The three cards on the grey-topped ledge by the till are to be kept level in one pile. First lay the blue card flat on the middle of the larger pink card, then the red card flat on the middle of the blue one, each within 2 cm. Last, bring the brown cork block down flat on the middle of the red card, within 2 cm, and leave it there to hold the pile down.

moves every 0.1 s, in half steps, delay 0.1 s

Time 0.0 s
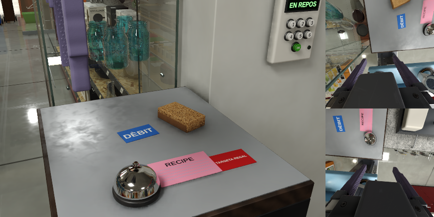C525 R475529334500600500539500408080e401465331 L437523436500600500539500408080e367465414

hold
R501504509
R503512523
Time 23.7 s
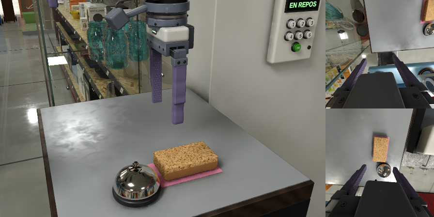C525 R500558373501600500538500408080e438470344 L437523436500600500539500408080e367465414

hold
hold
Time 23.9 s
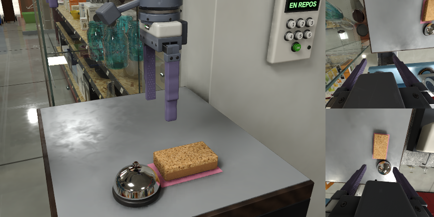C525 R498557372501600500538500408080e435469342 L437523436500600500539500408080e367465414

hold
hold
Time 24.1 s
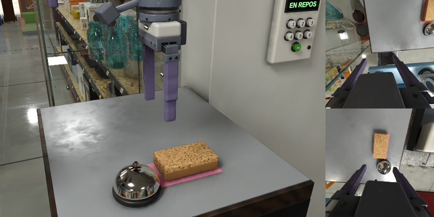C525 R498557371500600500538500408080e435469342 L437523436500600500539500408080e367465414

hold
hold
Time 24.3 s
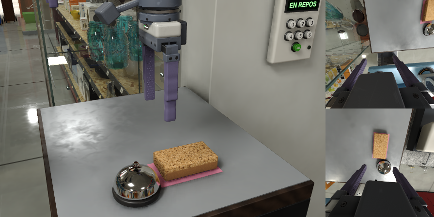C525 R498557371500600500538500408080e435469342 L437523436500600500539500408080e367465414

hold
hold
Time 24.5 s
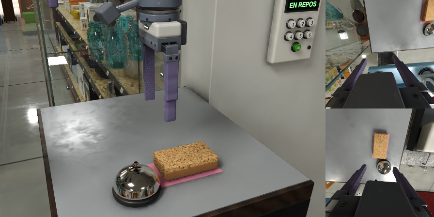C525 R498557371500600500538500408080e435469342 L437523436500600500539500408080e367465414

hold
hold
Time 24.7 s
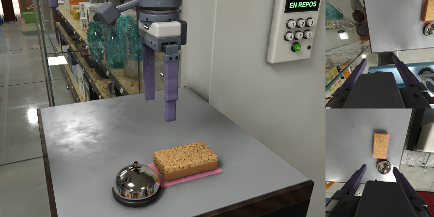C525 R498557371500600500538500408080e435469342 L437523436500600500539500408080e367465414

done
